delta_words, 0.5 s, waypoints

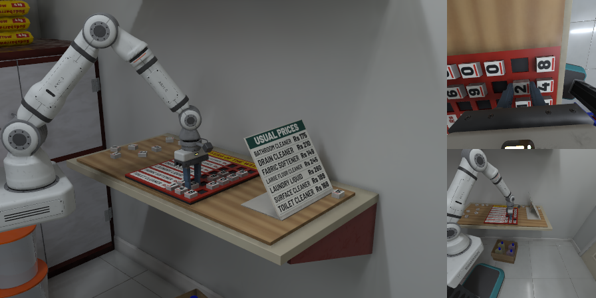R -110 597 1461, 1 100 -1, -69 0 -72, 33. Base. Camera 1501, 0 31 95, 100 1 0

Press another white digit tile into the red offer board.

R down 1 away 1 tipaway 0 close 9 B500500500
